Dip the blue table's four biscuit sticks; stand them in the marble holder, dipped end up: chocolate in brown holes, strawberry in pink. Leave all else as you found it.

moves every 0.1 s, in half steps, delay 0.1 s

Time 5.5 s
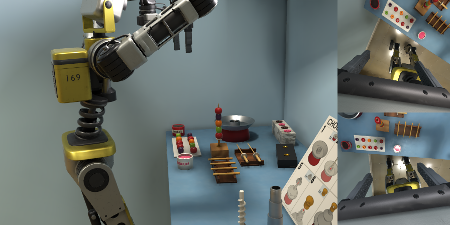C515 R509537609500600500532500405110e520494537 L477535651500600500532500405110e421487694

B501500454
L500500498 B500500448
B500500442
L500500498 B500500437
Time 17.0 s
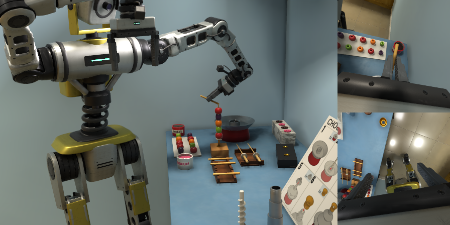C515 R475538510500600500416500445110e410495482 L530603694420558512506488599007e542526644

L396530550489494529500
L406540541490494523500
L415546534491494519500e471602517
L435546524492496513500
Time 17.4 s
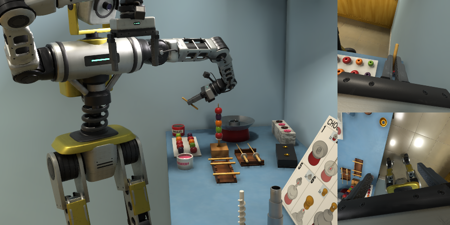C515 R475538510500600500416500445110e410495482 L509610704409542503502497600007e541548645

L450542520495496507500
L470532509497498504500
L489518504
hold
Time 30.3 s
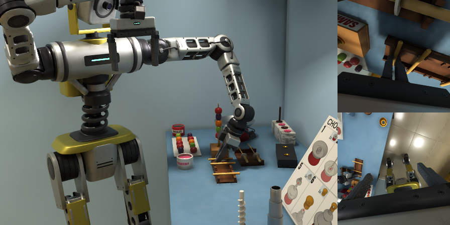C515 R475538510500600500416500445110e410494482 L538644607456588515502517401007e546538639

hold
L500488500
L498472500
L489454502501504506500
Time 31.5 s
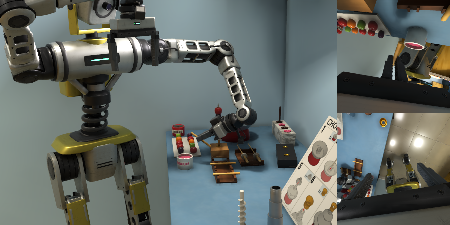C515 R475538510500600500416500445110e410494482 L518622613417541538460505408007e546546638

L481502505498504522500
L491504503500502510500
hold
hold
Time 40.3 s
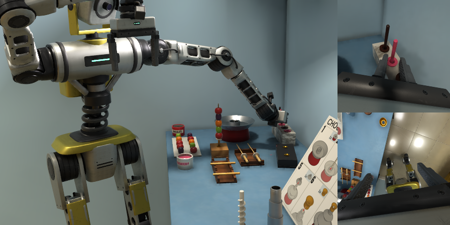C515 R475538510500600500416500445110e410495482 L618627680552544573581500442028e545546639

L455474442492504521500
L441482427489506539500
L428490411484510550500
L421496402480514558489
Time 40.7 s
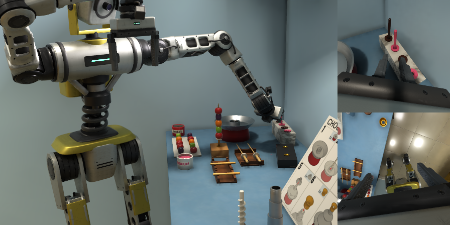C515 R475538510500600500416500445110e410495482 L606623665542562567577515438028e544530641

L416500395478516559500
L414504394476518559500
L413504392472520558500
L413502392470522558500
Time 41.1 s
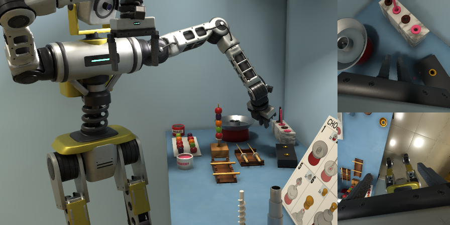C515 R475538510500600500416500445110e410495482 L588623642518585550557532424017e542520642

L413502390468524556500
L413504390464524555500
L413504390463524553500
L413504390459526550500
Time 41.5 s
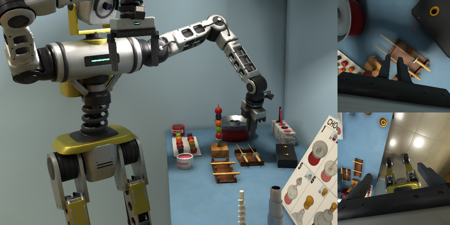C515 R475538510500600500416500445110e410495482 L569623620489596527529529409017e541520643

L417504393458526548500
L423504402461522542500
L438506421466518533500
L457508442474514524500
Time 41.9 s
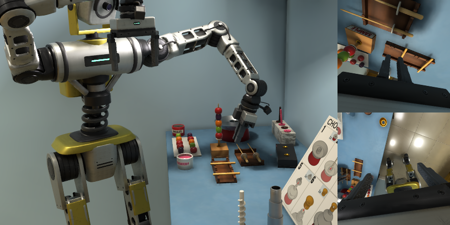C515 R475538510500600500416500445110e410495482 L553624599463593505506508400017e543526643

L473508465484508513500
L485506481491502507500
L493504493
hold
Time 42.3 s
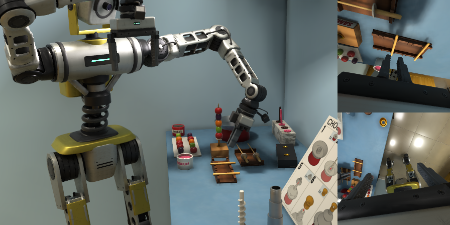C515 R475538510500600500416500445110e410495482 L549626594456590499502499400017e544529642

hold
L500504500
L490524500
L478546500502502500500
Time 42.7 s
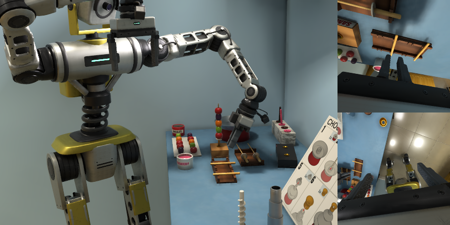C515 R475538510500600500416500445110e410495482 L548628594457590498503500400017e544530642

L469560501
L469562501
L473554502
L480542501
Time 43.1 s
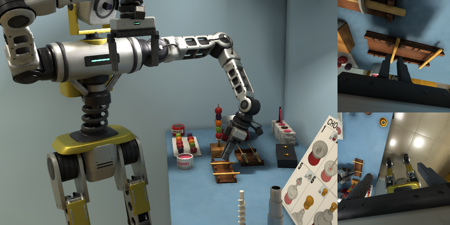C515 R475538510500600500416500445110e410495482 L542640595456590500502501400017e546538639

L486528500
L490518500
hold
hold
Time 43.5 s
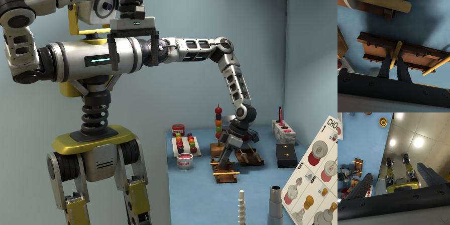C515 R475538510500600500416500445110e410495482 L539645594456590500502500400017e546541639

hold
L500500500500500500491
hold
hold
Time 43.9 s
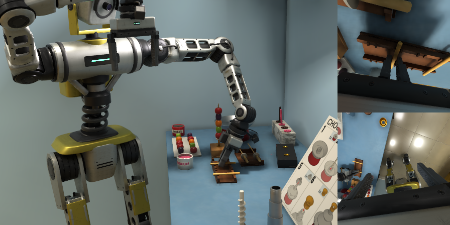C515 R475538510500600500416500445110e410495482 L539645594456590500502500400007e546541639

hold
hold
hold
L500488500
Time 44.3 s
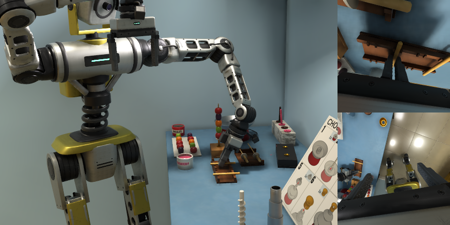C515 R475538510500600500416500445110e410495482 L539645594456590500502500400007e546541639

L502474500
L506458503
L510446512
L526436529500504498500
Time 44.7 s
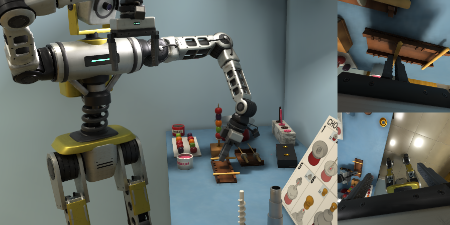C515 R475538510500600500416500445110e410495482 L541636596456590500502500400007e545534641

L541430545503508496500
L556432564505510493500e476440520
L566438580510514491500
L570446591512518490500
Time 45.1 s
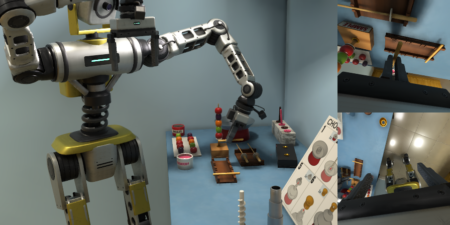C515 R475537510500600500416500445110e410495482 L552622609461592506494504400007e540520645

L569454597516520490500
L565462606520522491500
L560466611523524494500
L549470618527526498500
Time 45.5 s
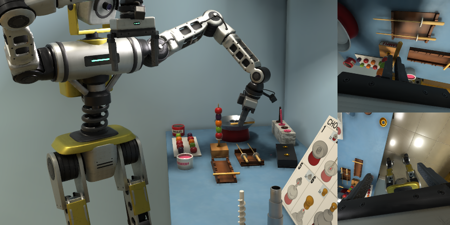C515 R475538510500600500416500445110e410495482 L566613631470592524479518404007e537514646

L540474622528528503500
L526478626531528509500
L509480629532526515500
L487482628533526522500
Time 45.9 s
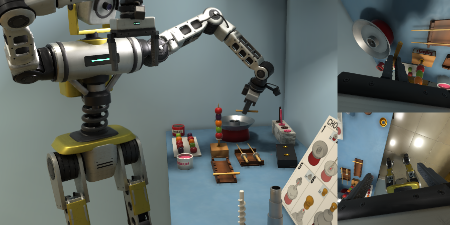C515 R475538510500600500416500445110e410495482 L572608658471582549459536416007e538512644

L467482624530524529500
L446486617527518535500
L430490606522514538500
L415496595517512541500
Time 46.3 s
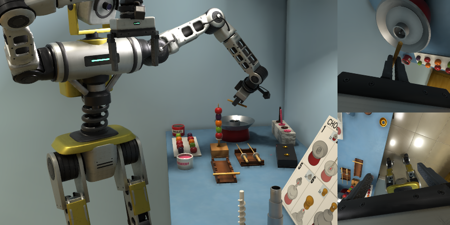C515 R475538510500600500416500445110e410495482 L561605684462562569438538431007e539513643

L405502585511508542500
L398508574508504540500
L396516566504502537500
L393526557500500535500
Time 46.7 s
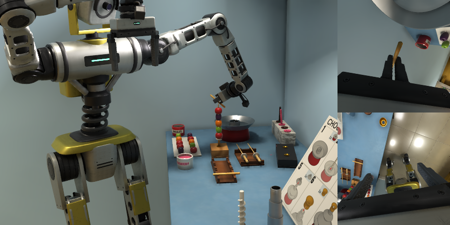C515 R475538510500600500416500445110e410495482 L540606701449544574426521436007e541517643

L394534551499500532500
L402544542495500528500
L415552534494498521500
L437550524497500516500
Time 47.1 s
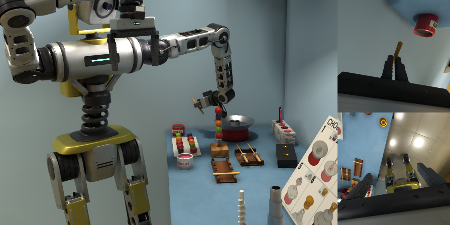C515 R475538510500600500416500445110e410495482 L519615711440534573424504436007e543530643

L459544513498500510500
L479530507
L489518502
hold
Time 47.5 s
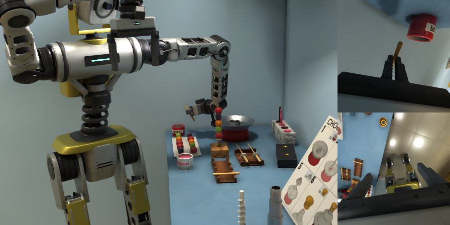C515 R475538510500600500416500445110e410495482 L513623713439532572423500436007e543539643

L500502500
hold
hold
L482504501
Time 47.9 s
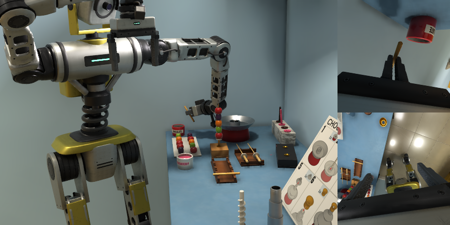C515 R475538510500600500416500445110e410495482 L512623713439532572423500436007e543539643

L461506502
L443506503498500500500
L437508504
L439514504
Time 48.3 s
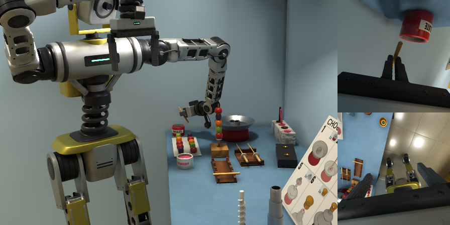C515 R475538510500600500416500445110e410495482 L502624714439533572423500436007e543541643

L451520502
L471530501
L490536500
L500534500
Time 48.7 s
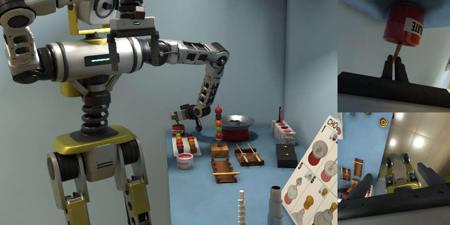C515 R475538510500600500416500445110e410495482 L495630714439533572423500436007e542548644

L500524500
L500512500
L500502500
L500490500
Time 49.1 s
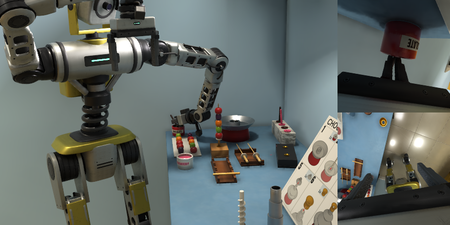C515 R475538510500600500416500445110e410495482 L495634714439533572424500436007e541551644

L500480500
L500470500
L500466500
L502470500
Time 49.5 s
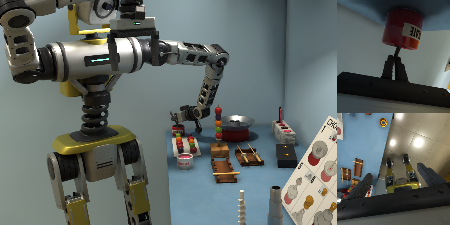C515 R475538510500600500416500445110e410495482 L495628714439533572423500436007e542546644

L500476500
hold
L500496500
hold
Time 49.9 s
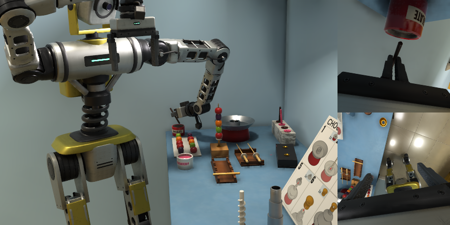C515 R475538510500600500416500445110e410495482 L495625714439533572423500436007e543543644

hold
L509490497500500498500
L521478493503500492500
L545466483506500477500
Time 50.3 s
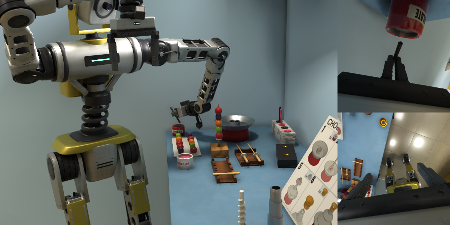C515 R475538510500600500416500445110e410495482 L497622713440534573423502436007e543539644

L569460475509500461500
L590458468513498447500
L603464465513498437500e485404495
L610474462512496431500e478416498
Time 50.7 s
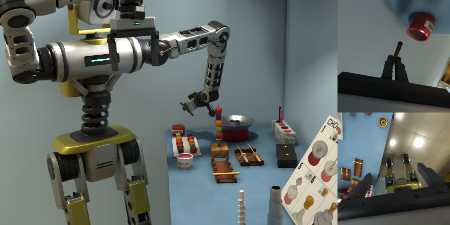C515 R475538510500600500416500445110e410495482 L515614707455548575431535437007e542519642

L612480460510494431500
L614482462510492431500
L614486462508490430500
L614488460504490430500
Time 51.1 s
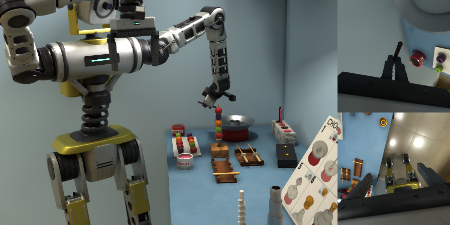C515 R475538510500600500416500445110e410495482 L540610698479560577462568437007e538507642

L614490460500490429500
L612490460498490429500
L612490460495488430500
L612492460493488430500
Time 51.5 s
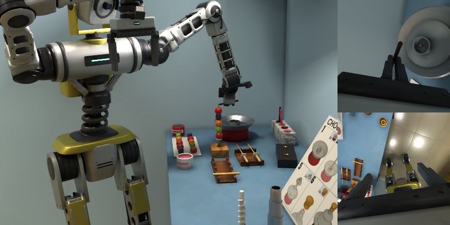C515 R475538510500600500416500445110e410495482 L564607689506565576506575435007e535504643

L614492460491490430500
L612494458487490431500
L612496460485490431500
L610500460483490432500
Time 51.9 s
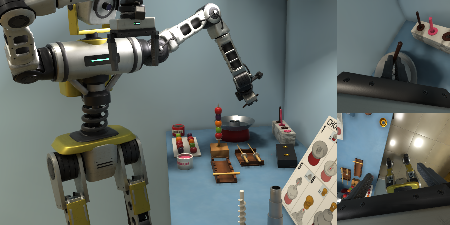C515 R475538510500600500416500445110e410495482 L589606680534561572547555431007e536509646

L608504459481492432500
L604510461480494436500
L595518465480496440500
L574524472482496452500
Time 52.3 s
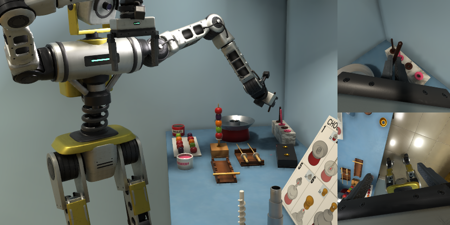C515 R475538510500600500416500445110e410495482 L611608672557550566568517429007e540522646

L550526480488498465500
L528522489493500481500
L515516494
L506508499500500498500
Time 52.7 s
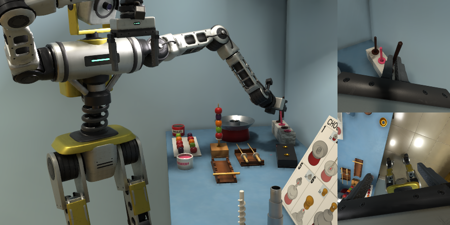C515 R475538510500600500416500445110e410495482 L619612669564544564571500429007e543530644

hold
L498500502500500500500
hold
hold
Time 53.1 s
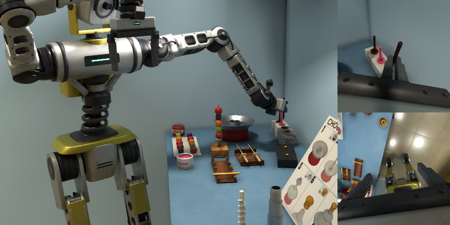C515 R475538510500600500416500445110e410495482 L619613669564543564571500429007e543530644

hold
L504512503
L507522505
L507532505
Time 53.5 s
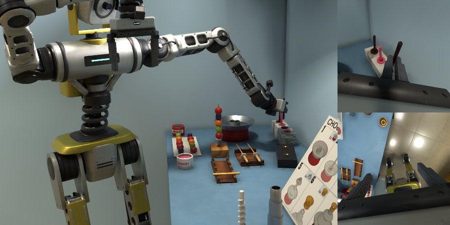C515 R475538510500600500416500445110e410495482 L620615669564543564571500429007e544532643

L507532507
L507526507
L505518507
L502516502
